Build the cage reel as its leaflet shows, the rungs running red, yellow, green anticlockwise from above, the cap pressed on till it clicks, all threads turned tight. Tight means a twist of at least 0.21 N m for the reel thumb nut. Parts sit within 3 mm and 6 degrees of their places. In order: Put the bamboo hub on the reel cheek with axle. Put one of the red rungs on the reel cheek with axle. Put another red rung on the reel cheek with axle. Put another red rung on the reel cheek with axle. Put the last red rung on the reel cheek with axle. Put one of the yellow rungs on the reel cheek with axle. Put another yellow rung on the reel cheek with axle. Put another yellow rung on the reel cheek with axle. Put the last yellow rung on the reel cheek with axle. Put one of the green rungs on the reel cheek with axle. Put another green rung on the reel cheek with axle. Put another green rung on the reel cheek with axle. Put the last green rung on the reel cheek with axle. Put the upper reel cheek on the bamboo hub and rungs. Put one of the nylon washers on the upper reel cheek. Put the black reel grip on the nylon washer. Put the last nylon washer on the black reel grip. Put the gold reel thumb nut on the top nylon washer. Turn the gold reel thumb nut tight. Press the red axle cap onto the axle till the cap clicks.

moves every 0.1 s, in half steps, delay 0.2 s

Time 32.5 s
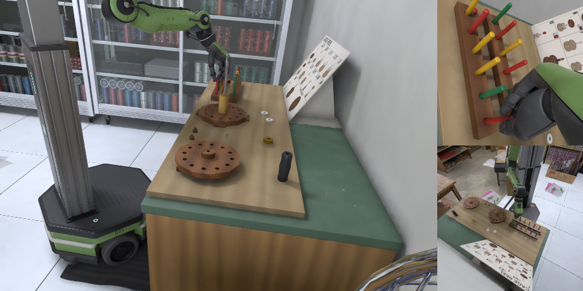C528 R507581542502595470582516555003t515537625i524556626m506555626r490541566e429520499

Rt501510496i499497498m500498497r500500497
Rt501512496
Ri499496498m500497498r500500497
Rm499495498r500500497
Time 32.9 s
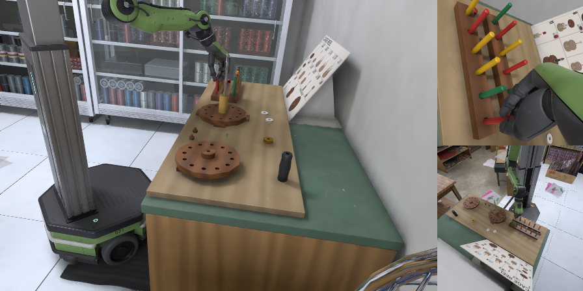C528 R507581542502595470582516555001t516539624i524556625m507554625r490541564e429520499

Rt500508498r500500497
Rr500500497
R500496500
R500484500500502500500r500501497
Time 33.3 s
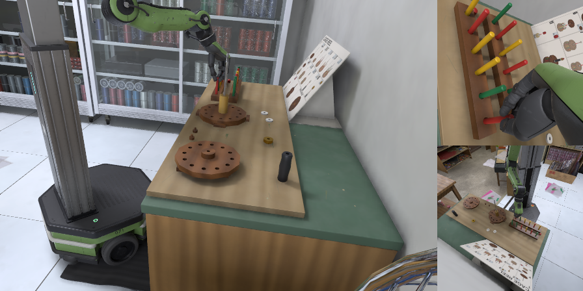C528 R507581542502595470582516555001t516539624i524556625m506553625r490541561e429520499

R500470500500504500500
R500462500500506500500
R501458497500508500500m500496498r500501498
R508454487502516499500
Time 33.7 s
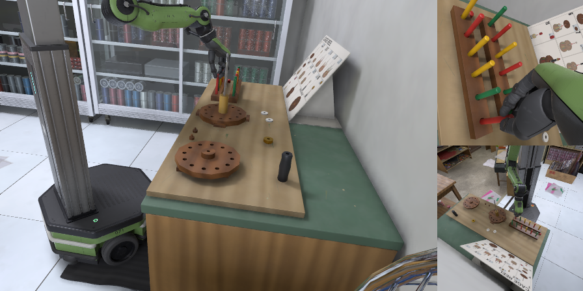C528 R507576542501595470583516553000t516539624i524556625m506554625r490542558e429520498

R516450473503528501500
R523458462503534501500
R525468457502536499500
R524476453502534499500
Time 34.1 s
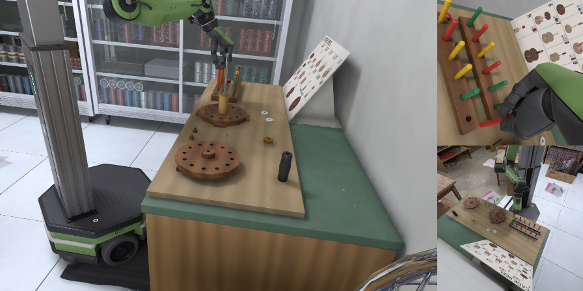C528 R509567538497596472590515540000t516539624i524556625m506554625r490542556e431519495

R526482453499534498500
R525486451499536498500
R523490451501536497500
R524494453501534497500
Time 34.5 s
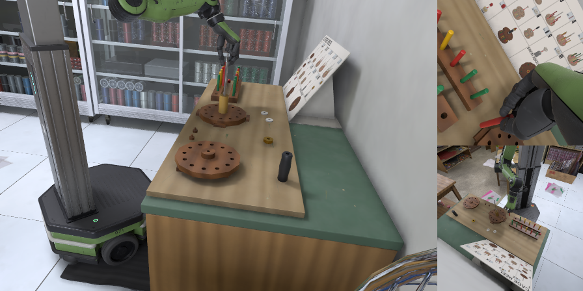C528 R514562527490596475598514512000t516539624i524556625m506554625r490542556e439515488

R524498453501534497500
R524500453501536497500
R522502454501536497500
R522504454499534496500
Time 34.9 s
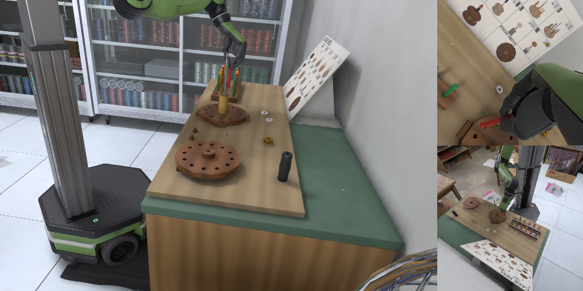C528 R519562518486597479598512486000t516539624i524556625m506554625r490542556e443512485

R519508453499534496500
R520512455501534496500
R521514457501536496500
R519516457501536497500
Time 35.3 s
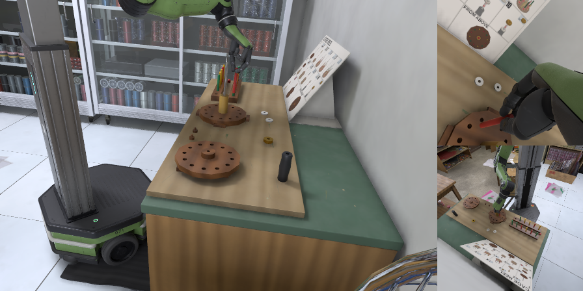C528 R523564508483597484592510461000t516539624i524556625m506554625r490542556e447509483

R517520458499534498500t499508497i499496499r499501499
R516524460501534497500
R514526463501534497500
R512530468501532497500
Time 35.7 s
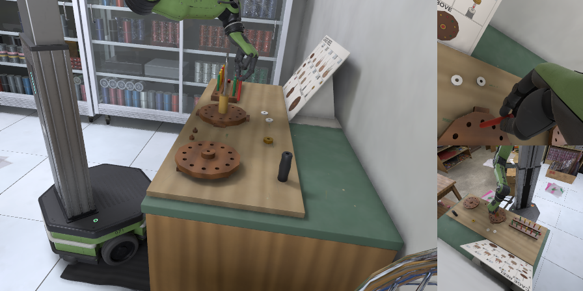C528 R527568500481598489579508439000t515540624i524556625m506554625r490543555e451508484

R508530476504528499500
R504518488502518499500
hold
hold
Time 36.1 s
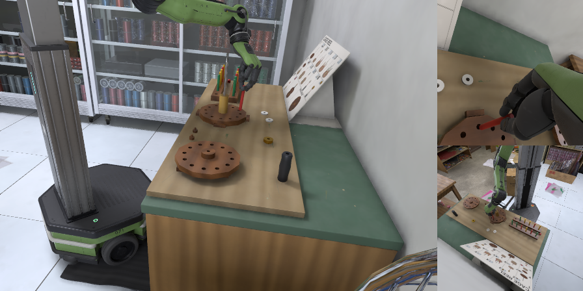C528 R529574495480598495565509424000t515540624i524556625m506554625r489543555e454508488

hold
hold
hold
R501508497
R503514497
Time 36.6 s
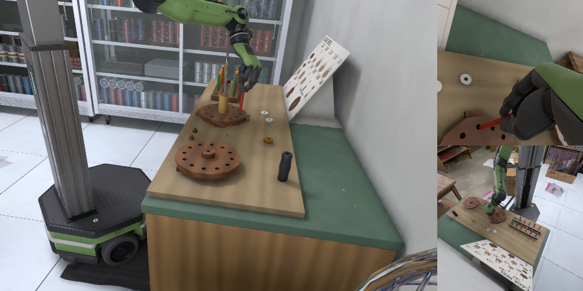C528 R528574495480598495565509424000t515540624i524556625m506554625r489543555e454508488

R503518497502500499500
R502518499502500499500
R494520502503500501500
R491520505
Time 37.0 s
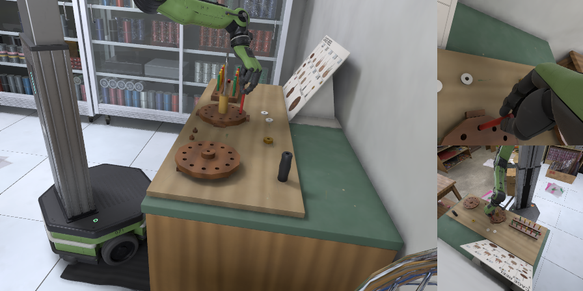C528 R529577494480598496565510424000t515540624i524556625m506554625r489543555e455508489

hold
hold
R500500500500498500500
hold
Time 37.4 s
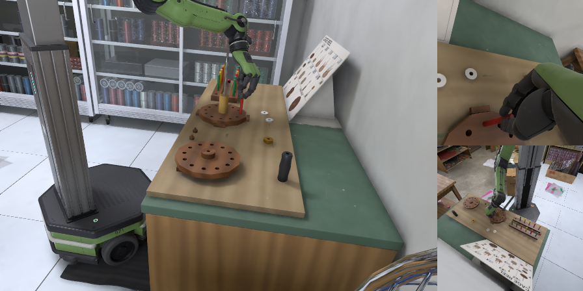C528 R528580495480598497565511425000t515540624i524556625m506554625r489543555e454508490

R498500501500500500500
Rt499506498m500497499
Rt500502500i500499500m500499500
Rt500499500i500501500m500501500
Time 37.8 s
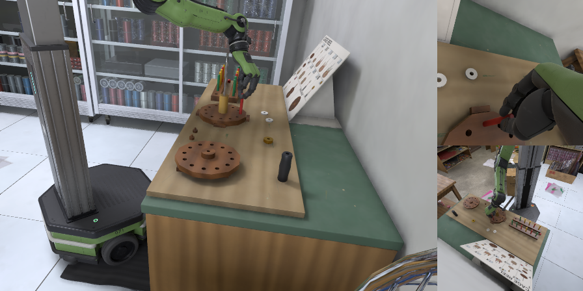C528 R528580495480598497565511425000t515540624i524556625m506554625r489543555e454509489

Rt500498500i500502500m500502500
Rt500497500i500504500m500504500
Rt500496500i500505500m500505500
Rt500494500i500506500m500507500r500498504
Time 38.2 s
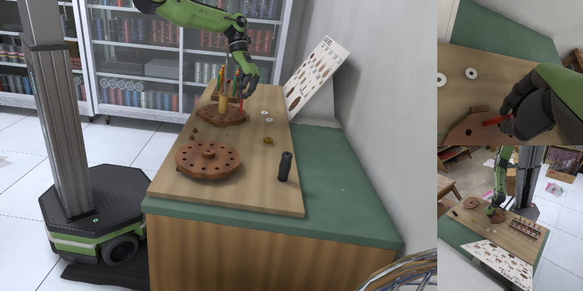C528 R528580495480598497565511425005t515537624i524558626m506556626r489543555e454509489

Ri500503500r501497506
Rr501498507
Rr500499506
Rr500500505
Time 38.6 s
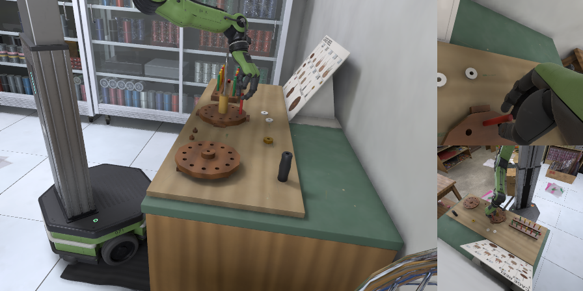C528 R528580495480598497565511425016t515532624i524563626m506563625r490541561e454509489

hold
hold
R500484500497500499500
R499466504497498497500
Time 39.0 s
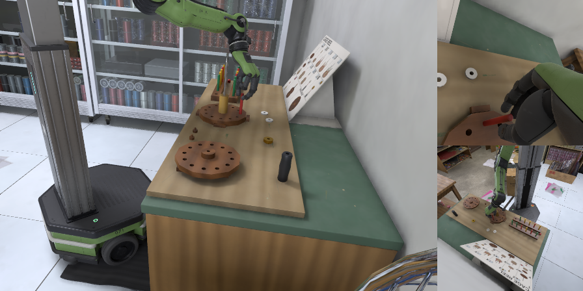C528 R528580495480598497565511425016t515531624i524563626m506563626r490541566e454509489

R497448516497486497500
R492440532497474497500
R491444548499468498500
R494458561504466499500
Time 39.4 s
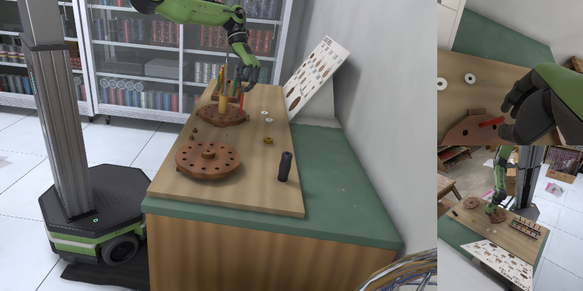C528 R527570498482598493572508432016t515531624i524563626m506563626r490541566e452508485

R497472569504464501500
R499482568504464501500
R501488568506464500500
R501492568506464500500
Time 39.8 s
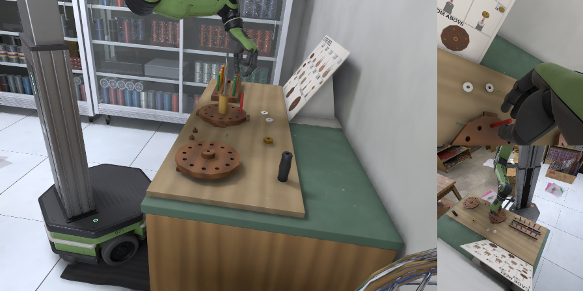C528 R527563511485598491588509453016t515531624i524563626m506563626r490541566e449510486

R501494568504466499500
R501498568504466499500
R501504568504464499500
R501508568503464497500
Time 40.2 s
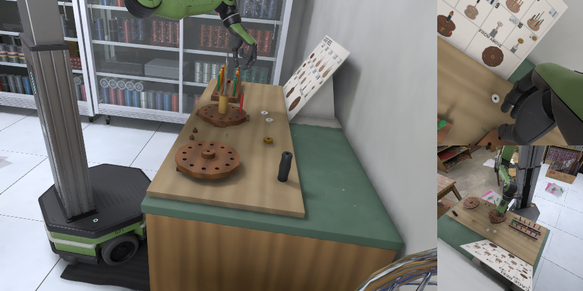C528 R527562525488599491597510478016t515531624i524563626m506563626r490541566e448512492

R501510568505466496500
R499512568504466494500
R498518571502464495500
R498524573502464495500
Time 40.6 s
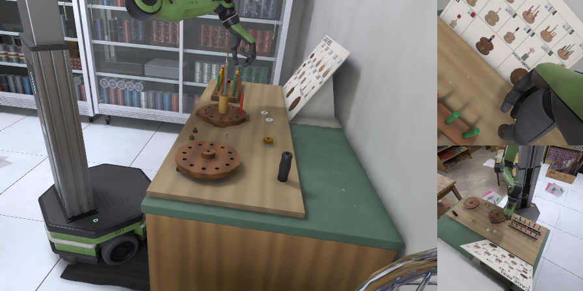C528 R528564540493599491600507504016t515531624i524563626m506563626r490541566e446515500

R499532575502466495500
R496538573502468493500
R495540557502474493500
R494538538502482495500
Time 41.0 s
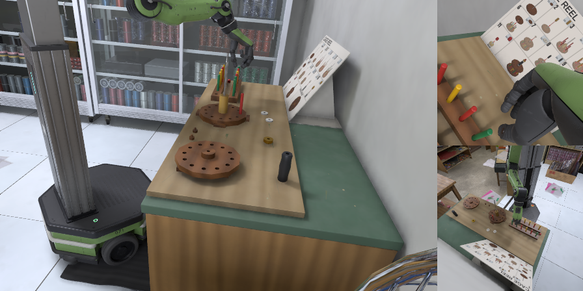C528 R528570555499600491595503530016t515531624i524563626m506563626r490541566e445517510

R496522518501490497500
R498508507
hold
hold
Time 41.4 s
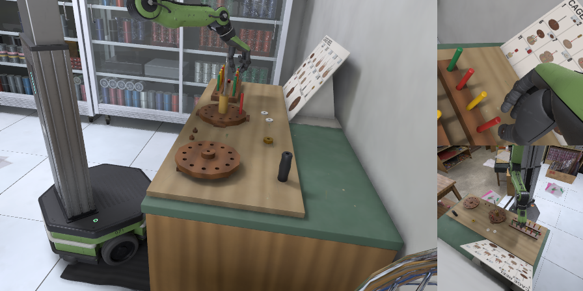C528 R528575560502600491592501538016t515531624i524563626m506563626r490541566e444518514

R497512503500498500500
R496524506500496500500
R496526508
R498520505500498500500
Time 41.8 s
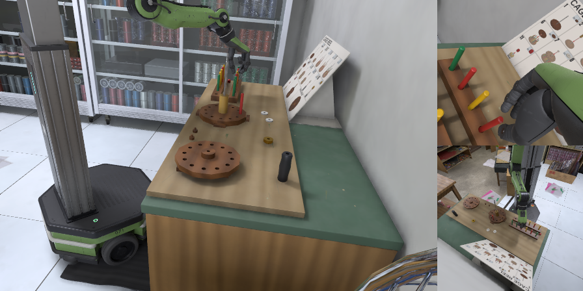C528 R527578561503600491592501540016t515531624i524563626m506563626r490541566e444518515

R497512503
hold
hold
Rt500503500i500495500m501495500
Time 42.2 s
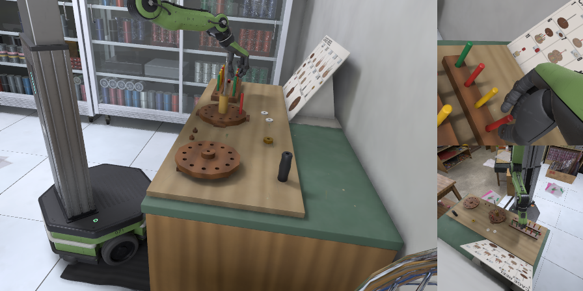C528 R527581562502600492591501541016t515531624i524563626m506563626r490541566e444518516

R500500500500500500500t500504500
Rt500504500i500494500m500494500
Rt500504500i500494500m500494500
Rt500504500i500494500m500494500
Rt500504500i499494499m500494499
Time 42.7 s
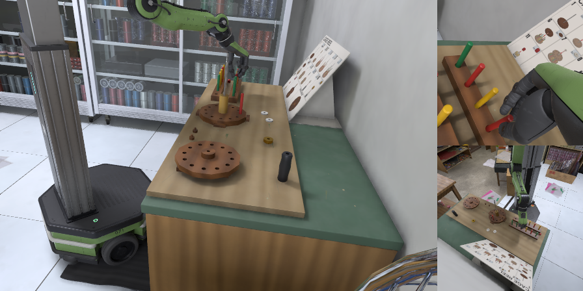C528 R527581562502600492591501541007t515535624i524557626m506557626r490541566e444518516

Rt500502499i499498499m500499499
Rt500507498i499498499m499498498r500500498
Rt501509497i499497499m499497498r500500497
hold
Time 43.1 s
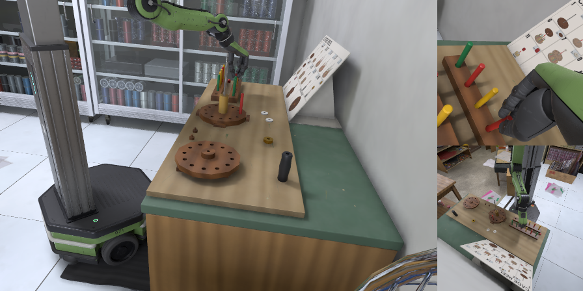C528 R527581562502600492591501541003t515536625i524553626m507554626r490541566e444518516

Rt501508497i499495498m500495498r500500497
Rt500507498r500500497
hold
R500498500r500500497
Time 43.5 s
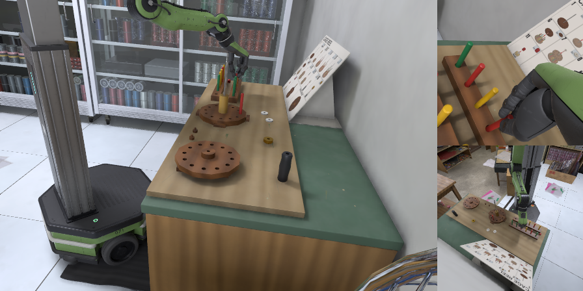C528 R527581562502600492591501541000t516538624i524553626m506554625r490541562e444518516

R500484500500502500500
R500468500
R500460500500502500500r500501498
R501458497500504500500
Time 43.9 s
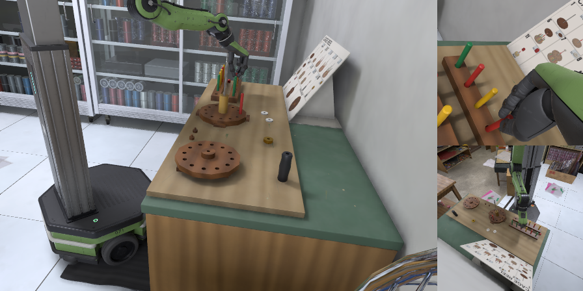C528 R527579562502600492592501540000t515538624i524553625m506553625r490541559e443518515

R514450486499508498500
R526444472499514498500t500508497r500501499
R530448447499520496500
R524462424499524496500
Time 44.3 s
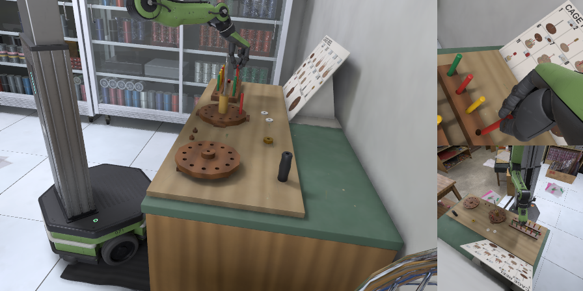C528 R529569560503600491593500536000t516538624i524553625m506553625r490542557e445517512

R506478411498524494500
R488490407498522494500
R472504408499520496500
R464512411501516496500
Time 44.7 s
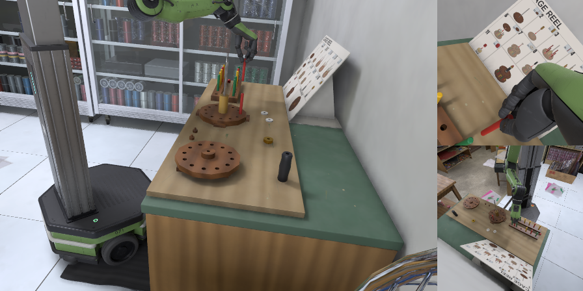C528 R532562543504599490598498520000t516538624i524553625m506553625r490542556e445515497

R457518415501514497500
R455524421500512500500
R453532428501510502500
R456538437501506502500
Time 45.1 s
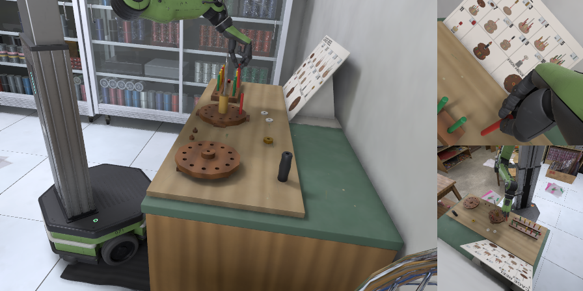C528 R523565525506599490600495508000t516538624i524553625m506553625r490542556e437511479

R468538456501504504500
R481532475
R493518492501502502500
hold
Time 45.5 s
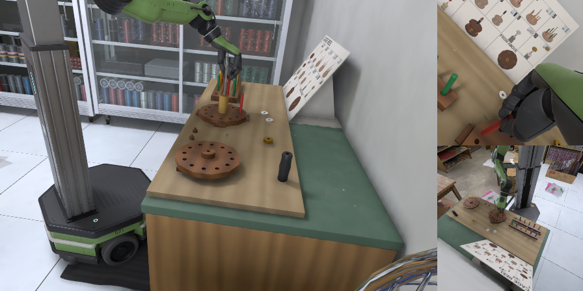C528 R515571514504599490600497503000t516538624i524553625m506553625r490542556e433508471

hold
R500500500
hold
R499506503
R500512506501498502500
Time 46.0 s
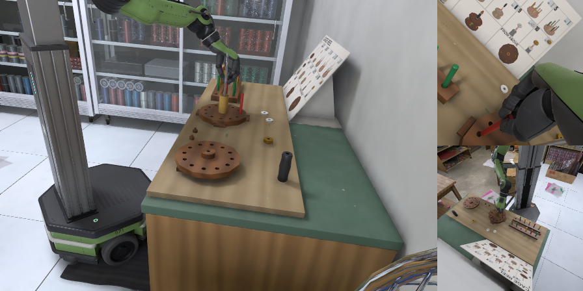C528 R515574512503600491600497503000t516538624i524553625m506553625r490542556e432508471

R501516504t499507498r500501499
R501518502
R499520498
R501518496500498500500
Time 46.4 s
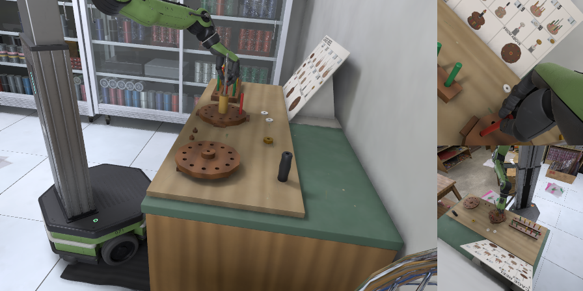C528 R515577513502600491600498503000t515538624i524553625m506553625r490543556e432509473

R501512496
hold
hold
hold
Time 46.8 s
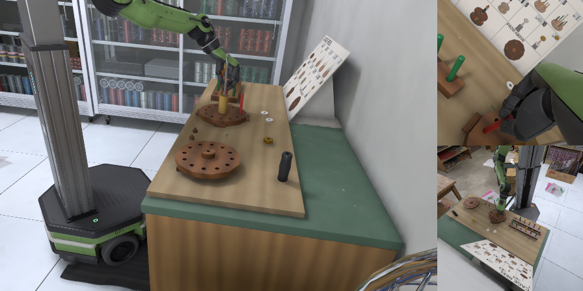C528 R515580512502600491600499504000t515538624i524553625m506553625r490543556e432510474

Rt500504499i499498500m500498499
Rt500501500i500499500m500499500
Rt500498500i500501500m500502500
Rt500497500i500503500m500503500
Rt500496500i500504500m500504500
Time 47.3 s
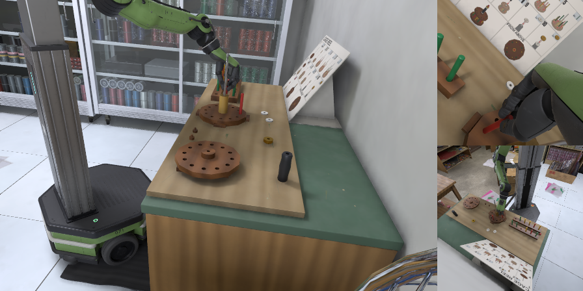C528 R515580512502600491600499504002t515537624i524553626m506554626r490543556e432510474

Rt500494500i501509500m500508500r500499502
Rt500496500i500507500r500499505
Rt500498500m500504500r500499506
Rr500499505
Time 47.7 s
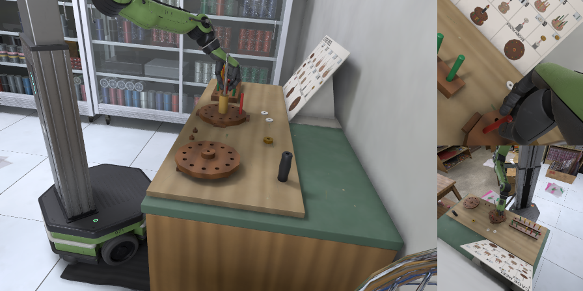C528 R515580512502600491600499504015t515531624i525561626m506562626r490543558e432510474

Rr500499505
Rr500498504
Rr500499503
hold
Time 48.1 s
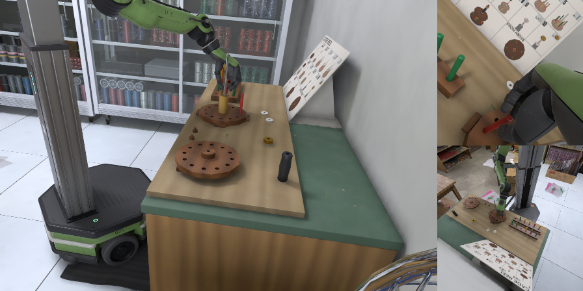C528 R515580512502600491600499504016t515531624i524562626m506563626r490541564e432510474

Rr500500501
hold
R498490501
R498476501499502498500
R503464516
R508460542502502499500
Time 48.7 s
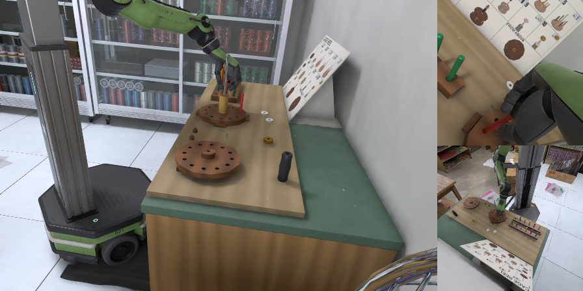C528 R515578512502600491600498504016t515531624i524562626m506563626r490540566e432509473

R512464570503498501500
R516472586503494503500
R520480593505490502500
R521488594505488502500
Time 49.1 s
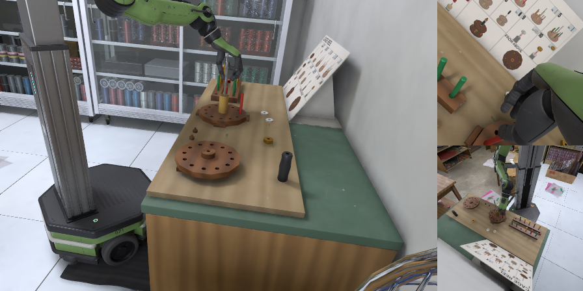C528 R517571523502600492600499505016t515531624i524562626m506563626r490540566e434513481

R521494594503484503500
R522496596505482502500
R522498596505482502500
R522502596504482501500
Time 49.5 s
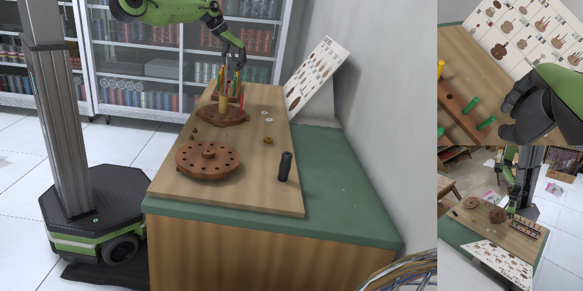C528 R522568543500600496599501515016t515531624i524562626m506563626r490540566e439518498

R522506596504480501500
R521512594504480501500
R520516593502480499500
R518520587502480499500
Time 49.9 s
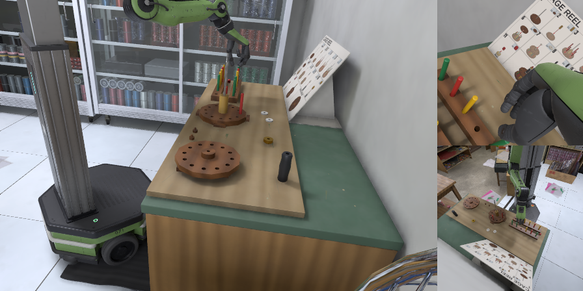C528 R527569563499600499596501529016t515531624i524562626m506563626r490540566e444518516

R513522574502484499500
R507524550502488499500
R503520527
R501510508500498500500
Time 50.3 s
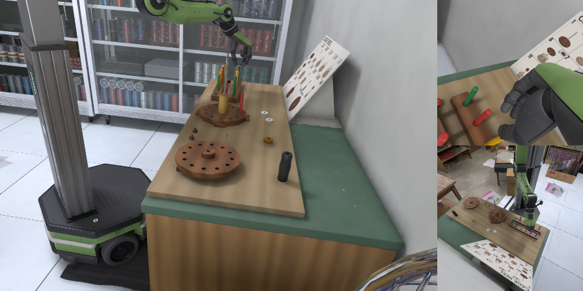C528 R531574580499600500591501541016t515531624i524562626m506563626r490540566e450515529

hold
hold
hold
R497512503500498500500
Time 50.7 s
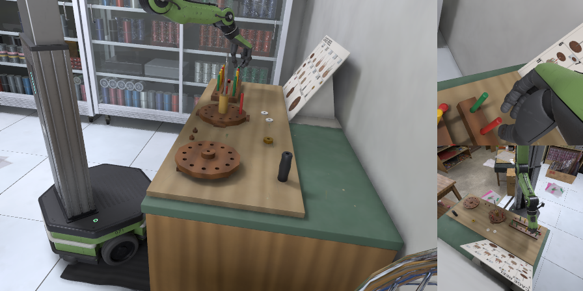C528 R531576582499600500590501543016t515531624i524562626m506563626r490540566e450514530

R496522508
R496524508502496499500
R498520505
R498512501
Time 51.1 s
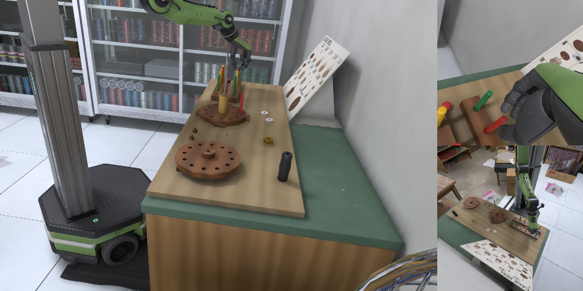C528 R531579583500600500590500544016t515531624i524562626m506563626r490540566e450514532

R500504500500500500500
hold
R500500500t500505500i500494500m500494500
hold
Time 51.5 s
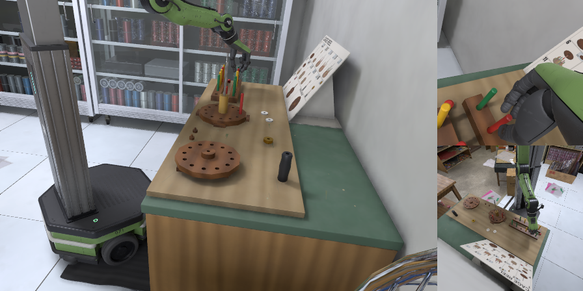C528 R530581584500600500590500545016t515531624i524562626m506563626r490540566e451513532

Ri499494499m500494499
Rt500504500i499493499m500494499
Rt500504500i500494500m500495500
Rt500501500m500495500
